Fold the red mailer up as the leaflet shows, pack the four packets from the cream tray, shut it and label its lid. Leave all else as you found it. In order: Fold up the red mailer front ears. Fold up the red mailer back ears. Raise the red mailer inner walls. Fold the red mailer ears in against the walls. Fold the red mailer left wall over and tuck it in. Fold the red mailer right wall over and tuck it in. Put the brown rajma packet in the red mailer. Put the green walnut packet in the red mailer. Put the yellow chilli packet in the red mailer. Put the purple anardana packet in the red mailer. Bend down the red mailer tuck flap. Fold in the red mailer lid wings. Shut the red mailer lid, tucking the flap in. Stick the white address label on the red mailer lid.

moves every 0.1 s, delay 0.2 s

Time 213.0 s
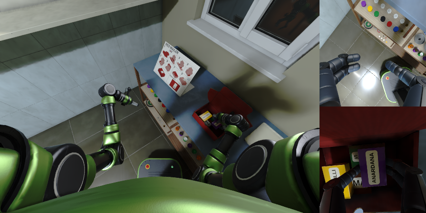C560 R611701327520597513553500415049t500467645i512533646m488533647e553657240 L449683363510593536591506460052t500536633i512466634m488466634e441654268

hold
hold
R500500499499500501500t500515497i500488498m500488498 L499498497501500500500t500496497i500504497m500504497
Rt500505499i500496499m500496499 L499497495503500501500t500495497m500505497
Rt500499500i500501500m500501500 L499496493504500502500i500504497
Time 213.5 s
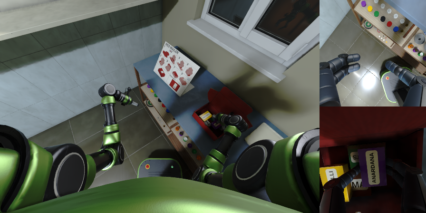C560 R611702328521597513553500415049t500467645i512533646m488533647e553657240 L449683363510593536591506460052t500535633i512466634m488466634e441654268

R500496499501500499500t500498500i500502500m500502500 L499495492504501502500t500497499i500503499m500503499
R500482499t500497500i500503500m500503500 L498495491504501502500t500497498i500503499m500502499
R498466499501499499500t500496500i500504500m500504500 L497494491505502502500t500498500i500502501
R489453502501496500500t500493500i500505500m500505500 L497493490505502503500t500497499i500501500m500502499
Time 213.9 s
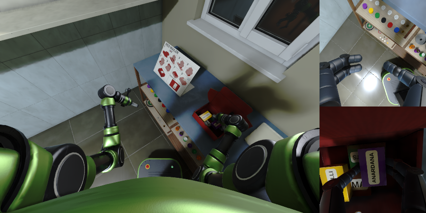C560 R611702328520597512552500415054t500465645i512536646m488536647e553657240 L449681361509591540591509459042t500530630i512471630m488471631e442655266

R477450505501491501500t500495500 L497493488505502503500t500500501m500501500
R457461510502484501500 L497492487506502503500
R440475514504477502500 L497492487506502503500
R428487517504472502500 L497492487506502504500
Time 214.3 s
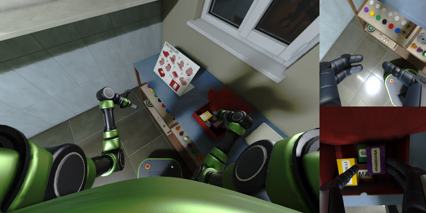C560 R607688329520597515557501418064t500459645i512540646m488540647e554657241 L448679359507589545590514458039t500528629i512473630m488473630e443656262

R422492519505470503500 L497492487506502504500
R420494519505469503500 L497492487506502504500
R420495519505469503500 L497492488506502503500
R420495520505468503500 L497493489505502503500
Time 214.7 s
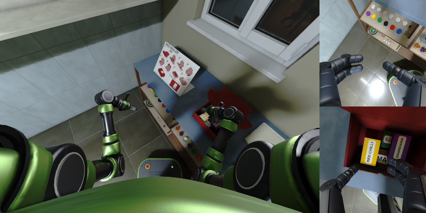C560 R588684334514596523576504435065t500458645i512541646m488541647e553657238 L447677355505587550588520457039t500529630i512473630m488473630e444657256

R420496520505468503500 L497494490505502503500
R420496520505468503500 L498495491504502502500
R421496520505469503500 L499495492504501502500
R429496518505473503500 L499495493503501502500
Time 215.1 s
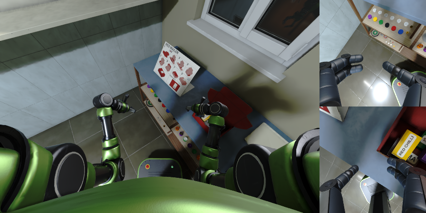C560 R563682341503595530593509464065t500458645i512541646m488541647e555657239 L446675352503584555587525457039t500529630i512473630m488473630e444657251

R441496515504477503500 L499496493503501502500
R460498509503484503500
hold
hold
